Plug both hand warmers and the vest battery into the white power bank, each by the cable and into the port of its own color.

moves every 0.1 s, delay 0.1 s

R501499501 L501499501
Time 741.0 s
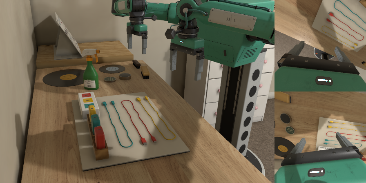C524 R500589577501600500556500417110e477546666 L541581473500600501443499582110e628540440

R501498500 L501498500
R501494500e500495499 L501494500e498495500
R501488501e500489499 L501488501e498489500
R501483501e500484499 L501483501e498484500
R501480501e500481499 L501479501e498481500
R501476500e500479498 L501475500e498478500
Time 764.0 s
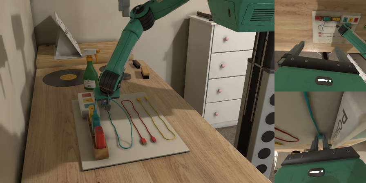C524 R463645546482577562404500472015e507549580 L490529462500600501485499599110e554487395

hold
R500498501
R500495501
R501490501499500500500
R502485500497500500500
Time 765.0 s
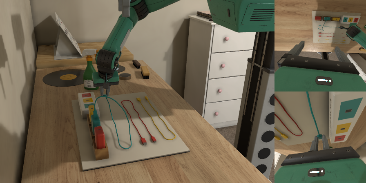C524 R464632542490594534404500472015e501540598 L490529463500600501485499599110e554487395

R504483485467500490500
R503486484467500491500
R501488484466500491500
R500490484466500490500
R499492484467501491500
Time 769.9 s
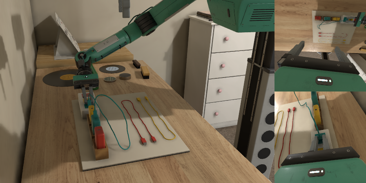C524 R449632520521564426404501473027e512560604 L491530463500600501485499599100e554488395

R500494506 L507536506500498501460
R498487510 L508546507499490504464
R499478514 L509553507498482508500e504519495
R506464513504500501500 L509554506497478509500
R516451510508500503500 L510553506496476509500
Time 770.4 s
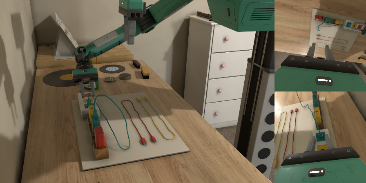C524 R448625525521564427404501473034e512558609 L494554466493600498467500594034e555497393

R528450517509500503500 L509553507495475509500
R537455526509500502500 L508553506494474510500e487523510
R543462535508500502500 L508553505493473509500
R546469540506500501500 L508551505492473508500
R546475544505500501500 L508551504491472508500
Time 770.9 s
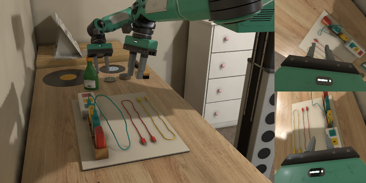C524 R466601538517577438403500474034e514546640 L499584468482596480426500567034e550510397

R546480546504499501500 L508552504490472507500e478537529
R546484547503499500500 L508550503490472505500e479536532
R546487548503500500500 L508550503489471504500e481537534
R545489550503500500500 L508549502488471503500e485539536
R543490549 L508546502488472502500e489538536
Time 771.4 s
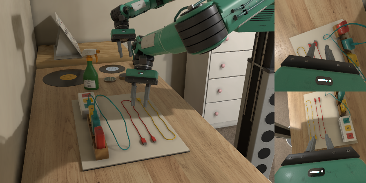C524 R491591563515581443403500474034e530535669 L503613470492588453402501519034e539530413

R539493544 L507540502490476501500e493534533
R533495536 L506533501492480501500e496528527
R523497525 L504525499494484500500
R514498515501499500500 L503518498495487499500
R507499506 L502511498497491500500
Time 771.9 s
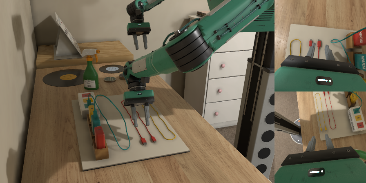C524 R508588583515582444403500474034e551523687 L505632471514578439402500478034e536547429

L502507498498495500500
L501503499
R501499500
hold
hold
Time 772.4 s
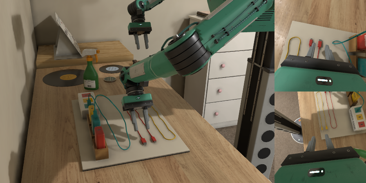C524 R509588584515582445404500473034e553522688 L506635471518576438404500472034e536550432

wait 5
R501499498 L502499499
R501499497
L501499499
L501499499
hold
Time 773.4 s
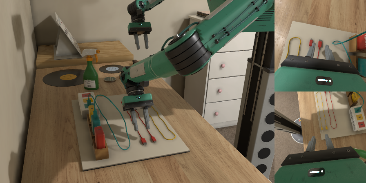C524 R509588584515582445404500473034e552522688 L506635470518576438404500472034e536550432

hold
L501502497
L502506495
L503512493
L503516491
L503515492
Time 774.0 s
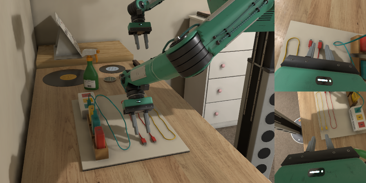C524 R509588584515582445404500473034e552522688 L507639468518576438404500472034e537551431

L502511496
L501507498e499501504
L501504499
hold
hold
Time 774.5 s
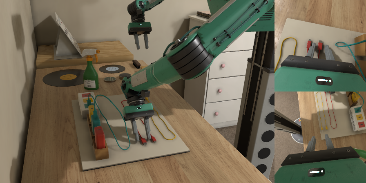C524 R509588584515582445404500473034e552522688 L507644467518576438404500472034e538553432

L501499500501500500466
hold
hold
hold
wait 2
L501497499
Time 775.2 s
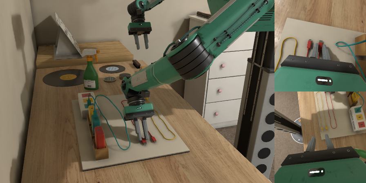C524 R509588584515582445404500473034e552522688 L507644467518577439404500472015e538553432

L500494500
L499488503
L497483508503500501500
L490477519510500503500
L484472531517499505500e496486491
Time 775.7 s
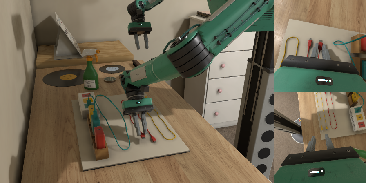C524 R509588584515582445404500473034e552522688 L505638470517579442404500472015e537551431

L479472539522499507500e496487493
L476475544524500507500e498492496
L474479547524501507500e498497501
L473483548524500507500e498501504
L473485548524500507500e499504506
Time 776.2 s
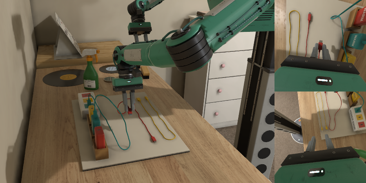C524 R509588584515582445404500473034e552522688 L492624493506598479404500472015e536546428

L472486548524500507500e500507508
L472488549525500507500e500510510
L471490549525500508500e500513512
L470492548525500508500e501516516
L469493548525500508500e502518520
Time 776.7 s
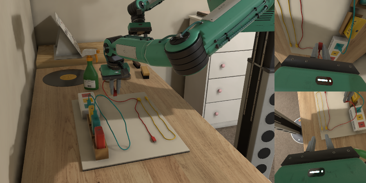C524 R509588584515582445404500473034e552522688 L475618521493597525404500472015e535550432

L468496548525500508500e502520525
L468499546525500508500e502522530
L469503540524500507500
L472506533521500506500
L477509522515500505500
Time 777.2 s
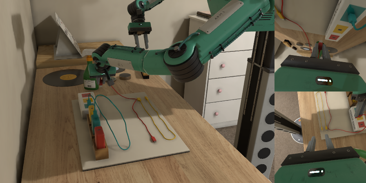C524 R509588584515582445404500473034e552522688 L457617545482574565404501472015e537561446

L483511512510500504500
L490509504
L496507500
hold
hold
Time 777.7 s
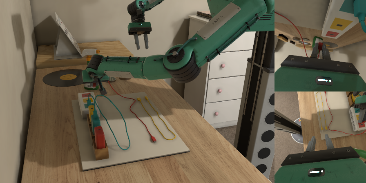C524 R509588584515582445404500473034e552522688 L450621550479565573404500472015e537566458

hold
L501499499501500500500
hold
hold
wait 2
L497498498
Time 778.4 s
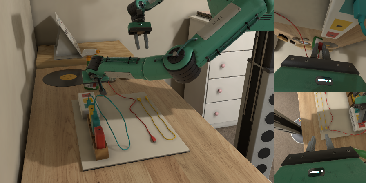C524 R509588584515582445404500473034e552522688 L450622550479564574404500472015e538566458

L493498497
L489499495
L486501494
L486502494
L489503496
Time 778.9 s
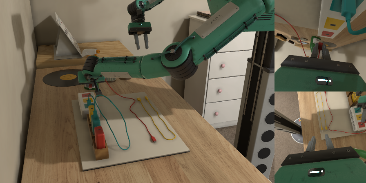C524 R509588584515582445404500473034e552522688 L445622548479564574404500472015e535564462

L494506497
L498507498
L500507498
L500506498
L501506499
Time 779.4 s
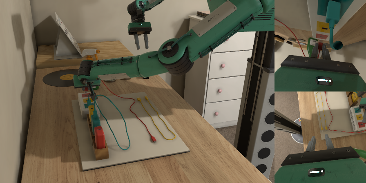C524 R509588584515582445404500473034e552522688 L441626547479564574404500472015e534563468

L502506500
L502507499
L501507499
L501508499
L502511499
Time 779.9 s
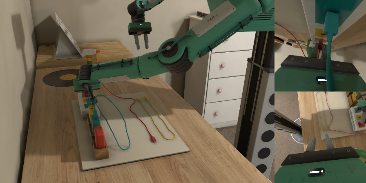C524 R509588584515582445404500473034e552522688 L441630547479564574404500472015e534564471

L501514499
L501515499
L501512499
hold
hold
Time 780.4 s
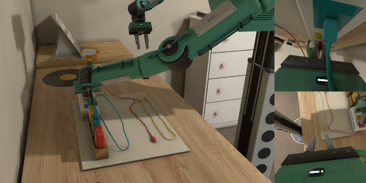C524 R509588584515582445404500473034e552522688 L441631547479563575404500473015e533563475

hold
L501508499
L501503499
L502500499
L502497499
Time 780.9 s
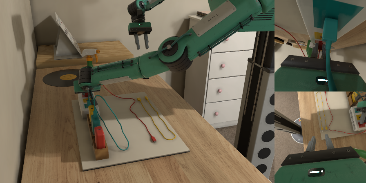C524 R509588584515582445404500473034e552522688 L441631547479563575404500473015e533564474

hold
hold
hold
hold
hold
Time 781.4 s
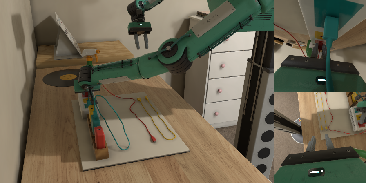C524 R508588584515582445404500473034e552522688 L441631547479564574404500472015e534564472

hold
hold
hold
L502498499500500500519
L502498499500500500516
L502497497
